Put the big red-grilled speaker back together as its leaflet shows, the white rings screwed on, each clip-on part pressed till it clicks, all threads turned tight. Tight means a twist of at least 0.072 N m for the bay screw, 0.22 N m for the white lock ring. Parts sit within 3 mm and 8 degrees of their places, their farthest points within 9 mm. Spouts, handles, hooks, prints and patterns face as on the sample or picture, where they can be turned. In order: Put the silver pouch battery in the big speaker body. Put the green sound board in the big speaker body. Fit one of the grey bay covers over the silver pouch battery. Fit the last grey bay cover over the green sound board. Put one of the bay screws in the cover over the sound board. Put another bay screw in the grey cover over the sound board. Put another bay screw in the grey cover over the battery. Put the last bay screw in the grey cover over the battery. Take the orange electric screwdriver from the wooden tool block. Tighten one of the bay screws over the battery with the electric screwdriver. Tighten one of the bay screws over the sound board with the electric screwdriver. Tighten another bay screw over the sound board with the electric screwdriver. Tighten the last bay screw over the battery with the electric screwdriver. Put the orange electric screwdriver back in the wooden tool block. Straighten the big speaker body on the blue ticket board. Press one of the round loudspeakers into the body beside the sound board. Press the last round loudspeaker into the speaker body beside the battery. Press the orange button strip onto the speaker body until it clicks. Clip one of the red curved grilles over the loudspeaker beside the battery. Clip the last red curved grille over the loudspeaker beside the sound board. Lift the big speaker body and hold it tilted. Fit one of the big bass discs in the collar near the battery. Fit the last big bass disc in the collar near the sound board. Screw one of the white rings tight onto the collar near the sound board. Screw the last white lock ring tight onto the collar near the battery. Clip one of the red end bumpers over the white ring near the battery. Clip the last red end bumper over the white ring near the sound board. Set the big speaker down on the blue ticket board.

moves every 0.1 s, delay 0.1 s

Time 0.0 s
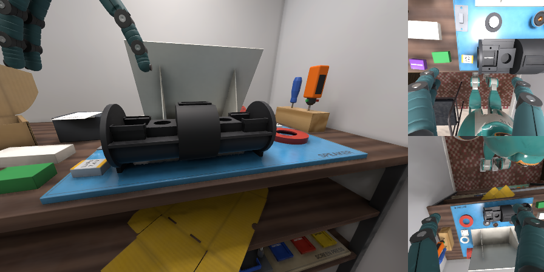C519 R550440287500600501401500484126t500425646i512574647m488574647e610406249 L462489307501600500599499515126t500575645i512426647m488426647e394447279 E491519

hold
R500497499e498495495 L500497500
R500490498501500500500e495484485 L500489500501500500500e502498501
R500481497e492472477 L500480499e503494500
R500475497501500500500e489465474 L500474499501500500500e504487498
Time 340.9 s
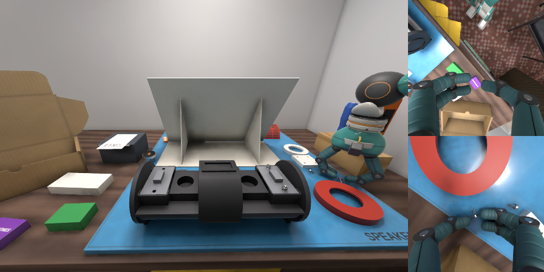C523 R596563330500600500429500570015t500483629i512515630m488516630e626473269 L429518276500600501433500426015t500517629i512485631m488485631e371460229 E491523

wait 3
R500501500
hold
R500501500
hold
hold
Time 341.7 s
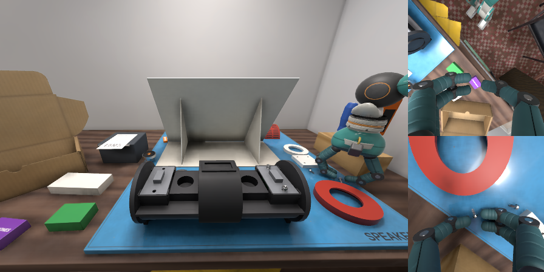C523 R596564330500600500429500570015t500483629i512515630m488516630e626473269 L429518276500600501433500426015t500517629i512485631m488485631e371460229 E491523

hold
R500500500500503500500
R501500500500505500500
R501500500500504500500
hold
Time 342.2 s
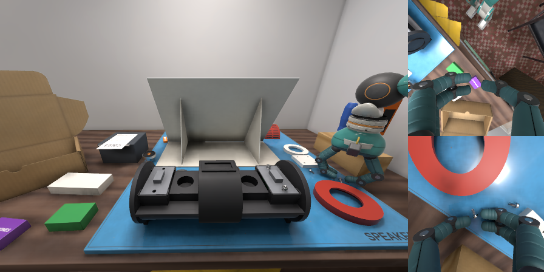C523 R596564330500600500432500574015t500483629i512515630m488516630e626473269 L429518276500600501433500426015t500517629i512485631m488485631e371460229 E491523

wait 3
R500501500
hold
R500501500
hold
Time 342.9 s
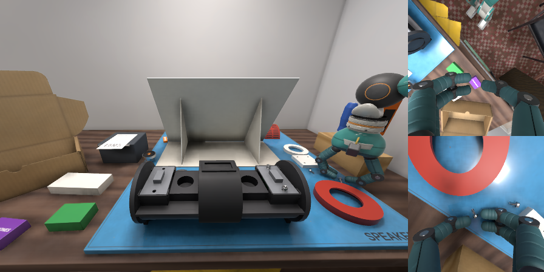C523 R596564330500600500433500574015t500483629i512515630m488516630e626473269 L429518276500600501433500426015t500517629i512485631m488485631e371460229 E491523

hold
Rt500505500i500496500m500496500
Rt500506500m500495500
Ri500495500
Rt500504500i500495500m500495500
Rt500503500i500495500m500495500
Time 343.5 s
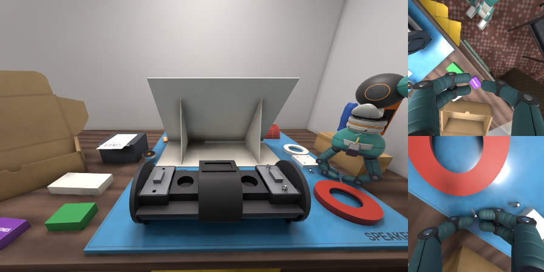C523 R596564330500600500433500574005t500489629i512511630m488511630e626473269 L429518276500600501433500426015t500517629i512485631m488485631e371460229 E491523

Rt500503500i500495500m500495500
Rt500498500i500501500m500495500
R500501500t500501499i500499499m500500499
Rt500501498
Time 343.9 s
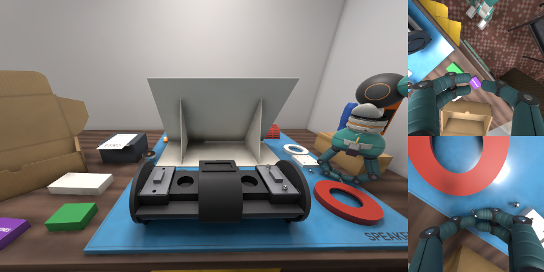C523 R596564330500600500433500574001t500489630i512509631m488506630e626473269 L429518276500600501433500426015t500517629i512485631m488485631e371460229 E491523

Rt500503498i500497499m500501499
Rt500502499
hold
R500501500
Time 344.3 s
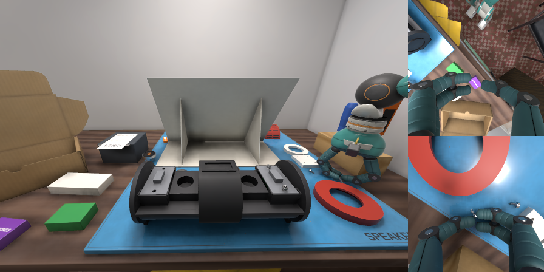C523 R596564330500600500433500574000t500490629i512508630m488507629e626473269 L429518276500600501433500426015t500517629i512485631m488485631e371460229 E491523

hold
hold
hold
hold
hold
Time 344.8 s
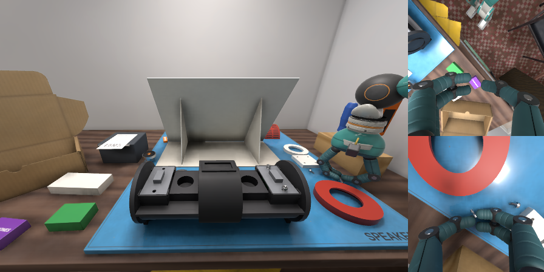C523 R596564330500600500433500574000t500490629i512508630m488507629e626473269 L429518276500600501433500426015t500517629i512485631m488485631e371460229 E491523

R500498500
R500495500
R500493500
R500493500
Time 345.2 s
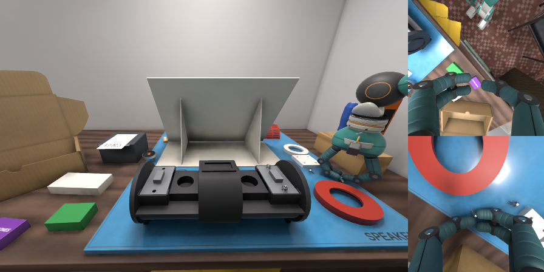C523 R596563330500600500433500574000t500490629i512508630m488507629e626473269 L429518276500600501433500426015t500517629i512485631m488485631e371460229 E491523

R500495500
hold
hold
hold
R500498500
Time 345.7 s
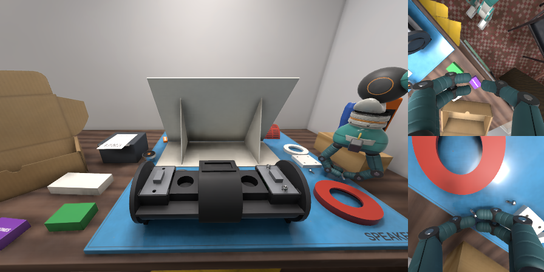C523 R596561330500600500433500574000t500490629i512508630m488507629e627472269 L429517276500600501433500426015t500517629i512485631m488485631e371460229 E491523

R500495500
R500493500
R500493500500499500500
R500496500500494500500
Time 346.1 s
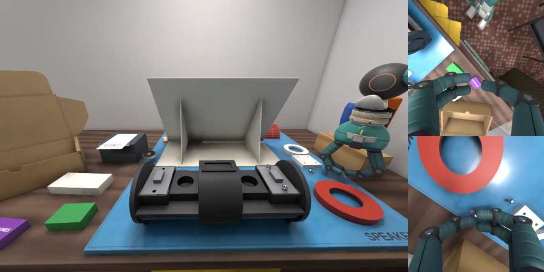C523 R596559330500600500432500574000t500490629i512508630m488507629e627471268 L429517276500600501433500426015t500517629i512485631m488485631e371460229 E491523

R500499501500487500500
R500500501500480500500
R500500500500474500500
R500500500500467500500
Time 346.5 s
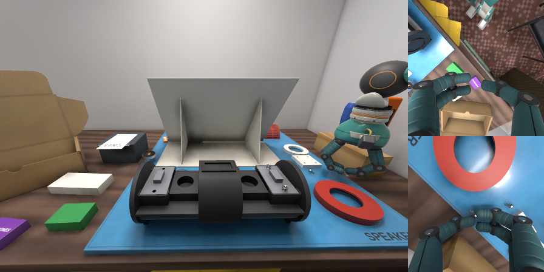C523 R596558330500600500414500551000t500490629i512508630m488507629e627471268 L429518276500600501433500426015t500517629i512485631m488485631e371460229 E491523

R500500500500460500500
R500500500500455500500
R500501499500452501500
R499501499500451501500
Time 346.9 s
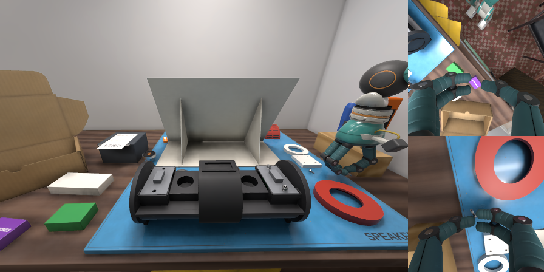C523 R596558330500600500401500487000t500490629i512508630m488507629e627471268 L429518276500600501433500426015t500517629i512485631m488485631e371460229 E491523

R500500500500451500500e499497501
R500499500500451500500
R500499501500451500500
R500501500500451500500
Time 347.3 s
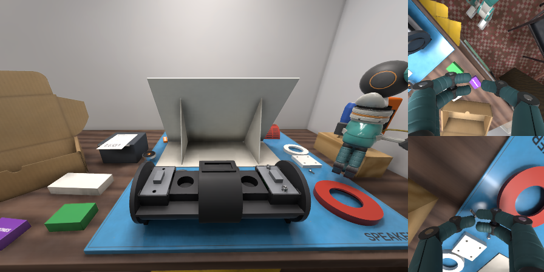C523 R596558330500600500435500424000t500490629i512508630m488507629e627471268 L429518276500600501433500426015t500517629i512485631m488485631e371460229 E491523

R500501500500450501500
R500500500500450501500
R500500500500451500500
R500500500501451500500
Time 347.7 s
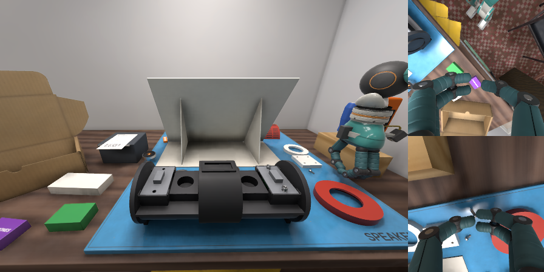C523 R596558330500600500496500400000t500490629i512508630m488507629e627471268 L429518276500600501433500426015t500517629i512485631m488485631e371460229 E491523

R500500500500450501500
R500499500500451501500e500497500
R500500500500451500500
R500500500501450500500
